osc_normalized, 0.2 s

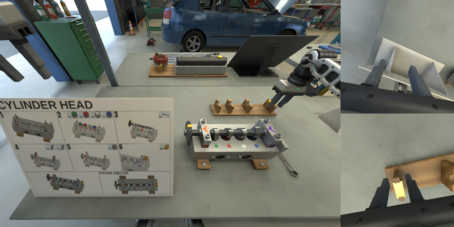R 521 -506 62, 0 0 -100, -1 100 0, 34. L 370 330 298, 0 0 -100, 19 -98 0, 50. Base. Head 0 47. Camera 120 0 430, 68 0 -73, 0 -100 0

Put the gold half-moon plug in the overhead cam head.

[0.002, -0.002, -0.005, 0.000, 0.000, 0.000, 0.38, 0.000, 0.000, 0.000, 0.000, 0.000, 0.000, 0.09, 0.000, 0.000, 0.000, 0.000, 0.000]
